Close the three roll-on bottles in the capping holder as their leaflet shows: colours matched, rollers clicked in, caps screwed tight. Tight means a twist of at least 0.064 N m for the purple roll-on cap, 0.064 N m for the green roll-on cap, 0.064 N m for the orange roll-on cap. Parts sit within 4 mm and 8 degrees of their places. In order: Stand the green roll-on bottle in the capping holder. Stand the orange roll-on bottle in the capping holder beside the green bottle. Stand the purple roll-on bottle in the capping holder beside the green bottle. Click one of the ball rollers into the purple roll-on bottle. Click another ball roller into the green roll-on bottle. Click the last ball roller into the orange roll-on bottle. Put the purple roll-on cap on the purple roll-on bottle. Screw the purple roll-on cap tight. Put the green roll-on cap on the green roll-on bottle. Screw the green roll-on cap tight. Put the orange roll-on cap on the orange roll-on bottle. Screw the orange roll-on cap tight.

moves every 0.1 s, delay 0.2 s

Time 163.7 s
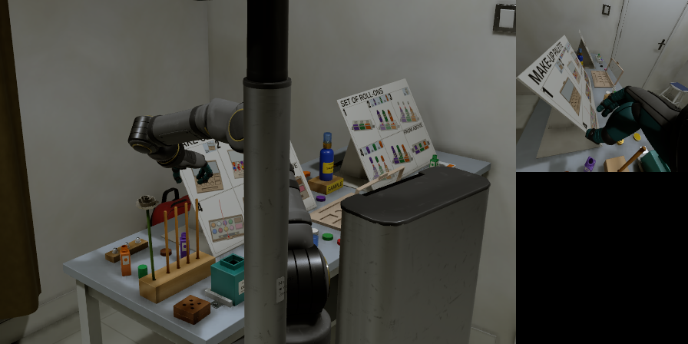C520 R460635604484583554596501528034t513516605i518563606m503563605e501581518

R448525478490510497500
R442532473491507497500
R441538468495501498500
R445541465499496500500e468525496
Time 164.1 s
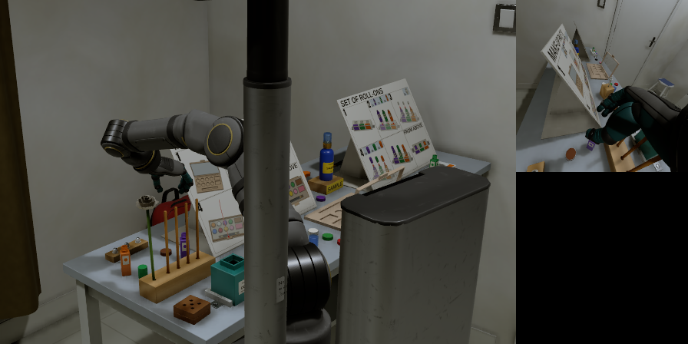C520 R446642598490588547598500519034t513516605i518563606m503563605e487592522

R454541462503492501500e481511494
R464539462504490501500e490502493
R476531468504491501500e495499496
R485522476e497499497
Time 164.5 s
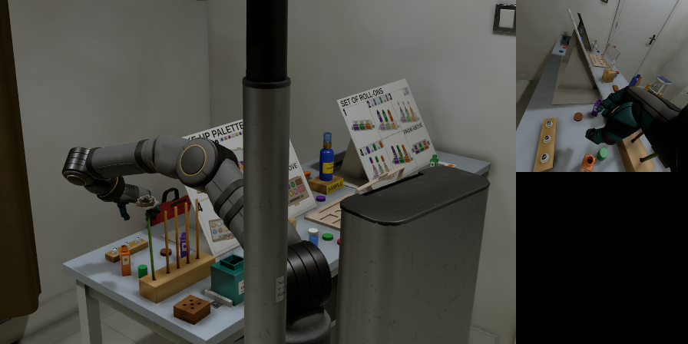C520 R432653588489588546597500523034t513516605i518563606m503563605e480598521

R493512486
hold
hold
hold
